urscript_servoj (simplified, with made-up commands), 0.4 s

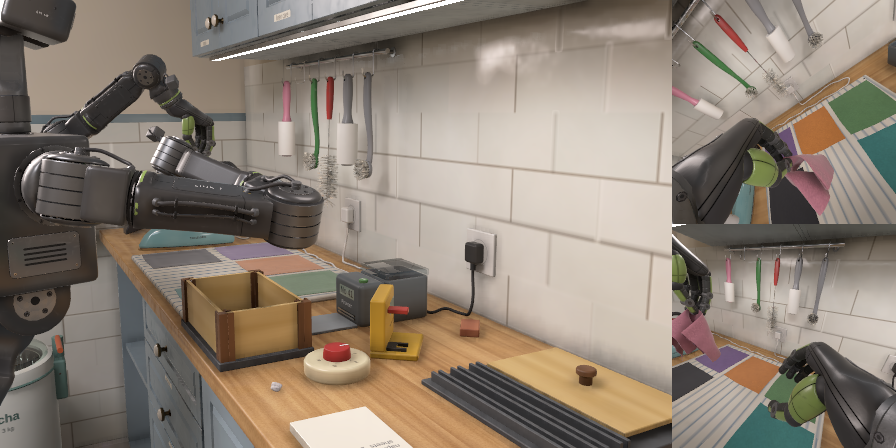R joints 79 35 -71 140 -151 87 -72, 422 1 220, 34 54 -76, 93 -9 35, 42, tips 15 18 125, 21 75 126, 4 75 125, -12 75 122, -28 78 109. L joints 98 50 -61 104 77 -97 41, 497 220 301, 0 1 -100, -99 16 0, 0, tips 16 -46 122, 20 -58 126, 4 -55 124, -13 -52 122, -27 -54 109. Torso joints 437. Base. Camera -303 -1184 406, 65 74 -17, 75 -66 -1
right: servoj([1.3702, 0.6179, -1.2367, 2.4511, -2.6386, 1.5141, -1.2555])
right: rq_move(143)
right: set_thumb([0.015, 0.018, 0.125])
right: set_index([0.021, 0.075, 0.126])
right: set_middle([0.004, 0.075, 0.125])
right: set_ring([-0.012, 0.075, 0.122])
right: set_little([-0.028, 0.078, 0.109])
left: servoj([1.7123, 0.8671, -1.0599, 1.8130, 1.3462, -1.6900, 0.7128])
left: rq_move(255)
left: set_thumb([0.016, -0.046, 0.122])
left: set_index([0.020, -0.058, 0.126])
left: set_middle([0.004, -0.055, 0.124])
left: set_ring([-0.013, -0.052, 0.122])
left: set_little([-0.027, -0.054, 0.109])
set_torso([0.437])
set_base([0.000, 0.000, 0.0000])

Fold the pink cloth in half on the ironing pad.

right: servoj([1.3094, 0.5146, -1.3081, 2.4447, -2.8412, 1.6170, -1.0199])
right: rq_move(147)
right: set_thumb([0.015, 0.019, 0.125])
right: set_middle([0.004, 0.074, 0.125])
right: set_ring([-0.012, 0.076, 0.122])
right: set_little([-0.028, 0.077, 0.109])
left: servoj([1.7278, 0.8485, -1.0780, 1.8341, 1.3013, -1.7384, 0.8304])
left: set_thumb([0.018, -0.066, 0.112])
left: set_index([0.020, -0.042, 0.119])
left: set_middle([0.005, -0.051, 0.122])
set_base([0.000, 0.000, 0.0003])
